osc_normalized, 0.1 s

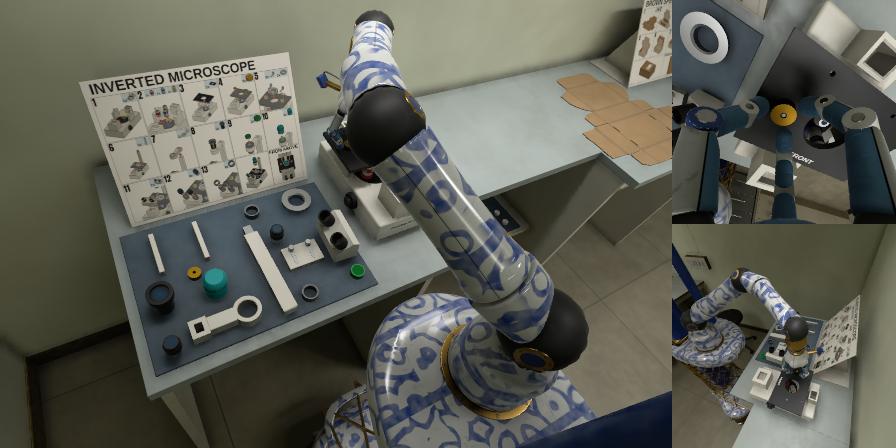R 600 -15 153, 0 0 -100, 5 -100 0, 33, tips 0 -25 147, 21 12 147, -21 13 147. Base. Camera 11 409 754, 50 -37 -78, -44 -89 14

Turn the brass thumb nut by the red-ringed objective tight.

[0.002, -0.001, 0.003, -0.001, -0.007, 0.349, 0.53, 0.000, 0.000, 0.000, 0.000, 0.000, 0.000, 0.000, 0.000, 0.000, 0.000, 0.000, 0.000]
